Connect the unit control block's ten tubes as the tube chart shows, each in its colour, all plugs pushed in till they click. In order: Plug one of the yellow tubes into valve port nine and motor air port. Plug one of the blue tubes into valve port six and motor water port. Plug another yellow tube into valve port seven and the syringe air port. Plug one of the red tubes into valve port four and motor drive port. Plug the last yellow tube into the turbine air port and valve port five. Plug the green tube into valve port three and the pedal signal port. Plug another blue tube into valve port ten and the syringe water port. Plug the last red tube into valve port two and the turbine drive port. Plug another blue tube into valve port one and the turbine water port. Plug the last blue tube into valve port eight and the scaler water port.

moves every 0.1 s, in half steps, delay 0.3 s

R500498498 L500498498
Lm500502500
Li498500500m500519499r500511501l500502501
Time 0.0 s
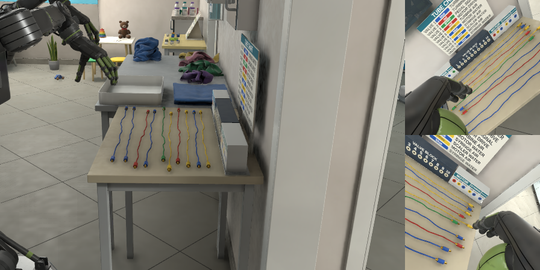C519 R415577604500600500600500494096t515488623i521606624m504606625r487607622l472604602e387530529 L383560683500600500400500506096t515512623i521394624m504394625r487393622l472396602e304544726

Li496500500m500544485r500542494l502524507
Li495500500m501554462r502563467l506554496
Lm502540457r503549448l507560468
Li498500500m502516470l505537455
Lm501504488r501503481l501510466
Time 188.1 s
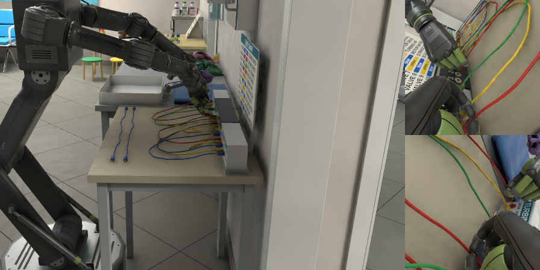C519 R502635700547587485493521598000t518536607i519554608m506544568r490541561l479540554e446559625 L503633746545588483497521598000t517464606i519446608m506457567r490459560l479459554e422552775

R508496497e493518509 L506496497
R504498497e493516509 L506496497
R504496497e495512511 L506496499
R508496497e496512515 L510496499499500496500
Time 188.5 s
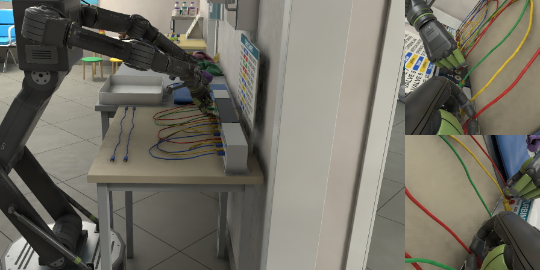C519 R505635700549586485494521598000t518536607i519554608m506544568r490541561l479540554e445560626 L505634746544588483497521598000t517464606i519446608m506457567r490459560l479459554e424554773

R512498496e494510517 L512496498499500494500
Ri500496498r500501499e496508513 Lt500496499
Rt499505498m500500499l500500499 L506496499i501504498r500500499
Ri501495497m500500498r500501498l500501499 Lt500495498i501505497m500499499l500500499
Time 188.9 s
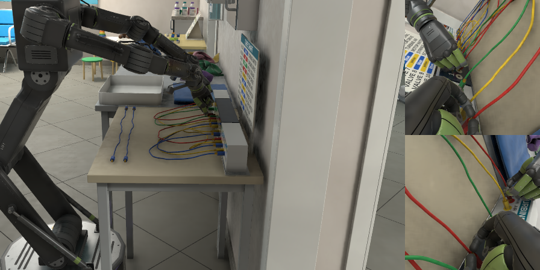C519 R507635700549586485494521598000t519536607i519554608m506544568r490541561l479540554e444563627 L506634746545587482498521598000t518464606i519446608m506457567r490459560l479459554e425555771

Rt499506497m500500497r500501498l500501498 Lm500499498r499499498
R503496495i501494497r500501498 L502494500502498498500t500494498i501506497m500499498l500499498
R511496494501500492500t499509495i501492495m500501498r500501498 L512494500501496490500t500492496i502508495m500500498r500499498
R525496493502500484500m500501498l500500499 L525494503501492480500t500491496i501508495m500500498r500499498
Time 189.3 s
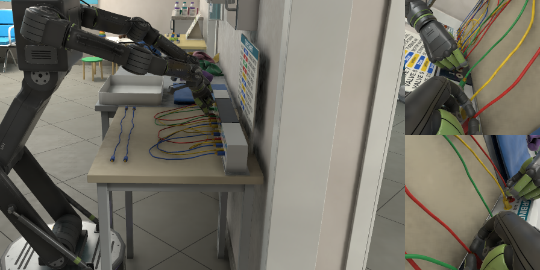C519 R507635700549586485494521598000t519536607i519554608m507544566r490542559l478541554e444564628 L507634746546587482498521598000t519463606i519446608m506456566r490459559l479459553e426556770

R537496489500500482500r500500498 L533494504501492478500
R545496488500500486500t499509495l500501499 L541492505502492482500l500500499
R539500489501500490500 L539496507501494490500
R537500487 L535496507501494494500
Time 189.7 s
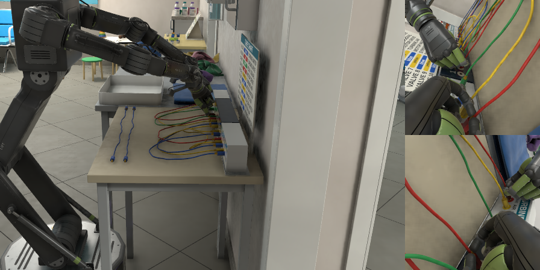C519 R509635701555582486495520598000t520536607i519554607m507545563r490543557l478541552e444564628 L508634746553583483497521598000t519463606i520446607m506456564r490457557l478458552e424557771

R521500489 L521496505
R501498492e505504475 L502496502
R491498493e502508473 L492494499
R487498494 L488494498
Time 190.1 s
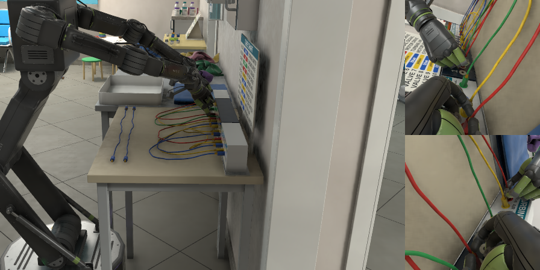C519 R509635701559579487494521598000t520535606i519554606m507545563r490543556l478542551e443565630 L509634746559580485497521598000t519463605i519445607m506455563r490457556l478458551e424560771

R489496495 L489494495
Rt500508497i501492497 L491494495
R492494497t500505498i501495497 Lt500493497m500499499r500500499
Ri501494497 Lt501492496
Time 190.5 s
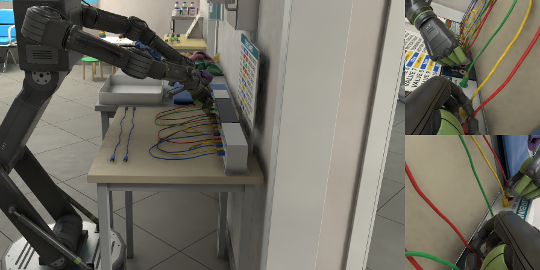C519 R509635700560579486496521598000t518537606i519554608m507545563r490543556l478542551e444566624 L509634746559579486495521598000t518463606i519446608m506456563r490457556l478458551e420556777

Rt501506497 Lt501492496
Rt501504498i501496497m500500501r500500501l501499501 Lt501494496i501505496m500500502r500500501l500500501
Rt501499499i500502498m500498504r500499504l501497503 Lt500500498i500499498m500503504r500503503l501501503
Rt500496500i499506499m500499509r500498508l501498507 Lt500504500i499493500m500501509r500502506l501502507
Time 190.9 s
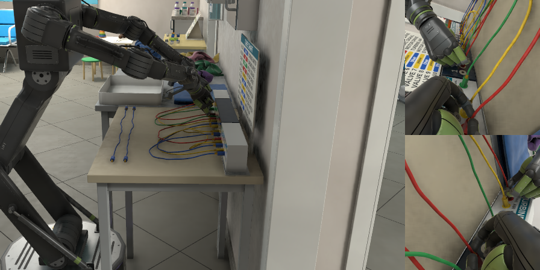C519 R508635700560579486496521598000t517537606i519554609m507545563r490543556l478542551e444566624 L508633746559579486495521598000t517463606i519446608m506455562r490457556l478458551e420556777

Rt501495500i499507500m500499506r500499505l500499504 Lt500505500i499492500m500501506r500502508l500502505
Rl500500502 Lt500505501
Rm500500502r500500502l500500502 Lt500502501i500498500m500500502r500500504l500500502
R496492499 L496492499m500500502
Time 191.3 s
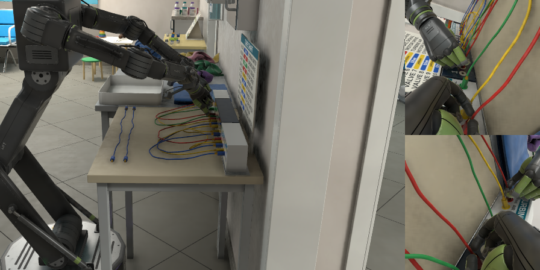C519 R508635700560579486496521598001t517535606i518558607m507543569r490541562l479539556e444566624 L507633746559579486495521598001t517465606i518442608m506457569r490460561l479460556e419556777

R492482497m500500502r500500502 L492482497m500500502l501500502
R482472488500506500500m500500502r500500502l500500501 L486474498500494500500m500500502
R473466477502514500500r500499501 L477472497500486502500m500500502
R460466455504524497500r500499501 L461470497503474504500
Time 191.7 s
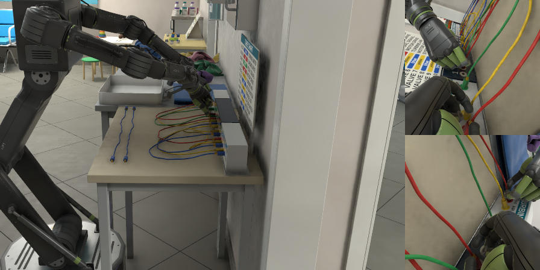C519 R507634700560579486495521598006t518532606i518562608m507543572r490541564l478539558e444566623 L507632746559579486495521598006t517468607i518438608m506457572r490460566l478461558e419556778

R446470431504532497500 L445470493503466504500
R442476417506536497500 L436474493503462504500
R443482411506538497500 L432480491503462506500
R447488408504538497500 L432486491503462506500
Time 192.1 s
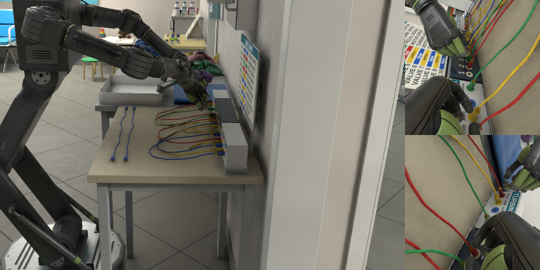C519 R500627693558579480509519598006t518532606i518562608m507543574r490540566l478539559e445564614 L501627746559581495481520596006t517468607i518438608m506457574r490460566l479461559e412549785

R447494408504536497500 L432490493503462504500
R447496408504536497500 L433492495503462506500
R447498408504538499500 L433494495503464506500
R447500406504538499500 L432496493503464506500
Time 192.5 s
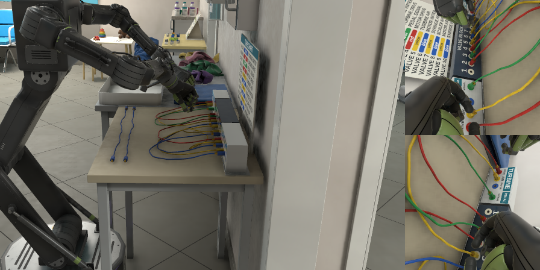C519 R488624674553579468536514592006t518532606i518562608m507543574r490540566l478539559e442568596 L486623745555583514453517587006t517468607i518438608m506457574r490460566l479461559e399545794

R447502406502538498500e468510444 L430498493505462505500
R447504406502536498500 L432500493505460503500
R447506406504536497500 L433502495503460504500
R447506406504538497500 L433504495503462506500
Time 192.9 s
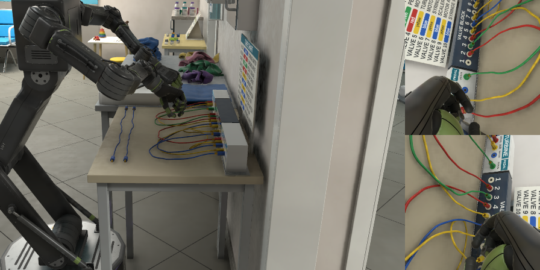C519 R476623654543580458560509580006t518532606i518562608m507543574r490540566l478539559e434572581 L471623745545585529430513570006t517468607i518438608m506457574r490460566l479461559e389547797

R447506408504538499500 L433504495505462505500
R447508408504536499500e455498450 L432506493505462505500
R445510409502536498500e453494450 L432508493503462506500
R443510409502536498500e449494452 L435510495503462508500
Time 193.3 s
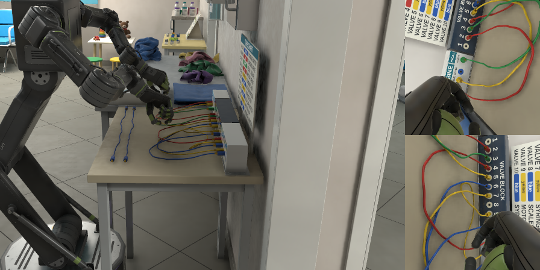C519 R465624633532581451580505560006t518532606i518562608m507543574r490540566l478539559e425574568 L456624745531585542412509547006t517468607i518438608m506457574r490460566l479461559e387550798

R443512411504536497500e445492453 L435510495505462507500
R440514415504538497500e445490455 L433514495505462505500
R437516420504536497500 L435516495505462505500
R443516437504530499500 L447516497503468506500
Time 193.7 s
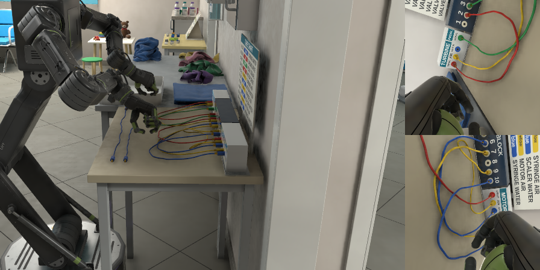C519 R452626613519582446593502537006t518532606i518562608m507543574r490540566l478539559e414573557 L440626744514585550402504520006t517468607i518438608m506457574r490460566l479461559e391556795

R454516460502522500500 L461514497503476506500
R471510482500514500500 L478508499503486504500
L492502499
hold
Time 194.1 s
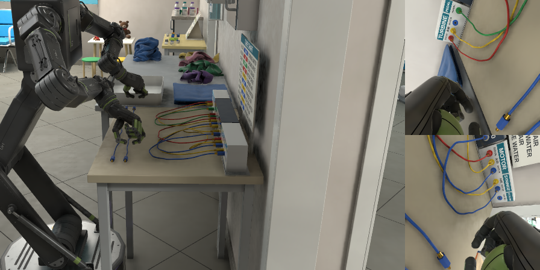C519 R439629598507584446599500513006t518532606i518562608m507543574r490540566l478539559e402571548 L427629744498584553400501495006t517468607i518438608m506457574r490460566l479461559e395566790

R500498500
R500500500 L498502498
R500524512500502498500 L500528486e516518484
R502556526500506498500 L502560473e526538466
